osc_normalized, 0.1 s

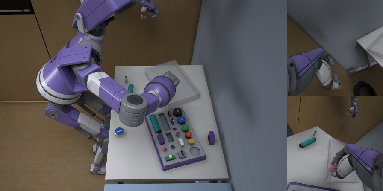R 414 -97 122, 0 1 -100, -1 100 1, 13, tips 15 30 124, 24 57 126, 6 59 125, -10 43 56. L 362 438 222, 0 0 -100, -99 -17 0, 18, tips 17 -24 106, 17 -70 108, 6 -44 74, -10 -41 65. Base. Camera 309 -1013 1141, 1 66 -75, 100 -1 0

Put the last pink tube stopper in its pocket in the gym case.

[0.035, -0.056, 0.013, -0.004, -0.002, -0.002, 0.99, 0.000, 0.000, 0.000, 0.000, 0.000, 0.000, 0.000, 0.000, 0.000, 0.000, 0.000, 0.000, 0.000, 0.000, 0.000, 0.000, 0.000, 0.000, 0.62, 0.000, 0.000, 0.000, 0.000, 0.000, 0.000, 0.000, 0.000, 0.000, 0.000, 0.000, 0.000, 0.000, 0.000, 0.000]
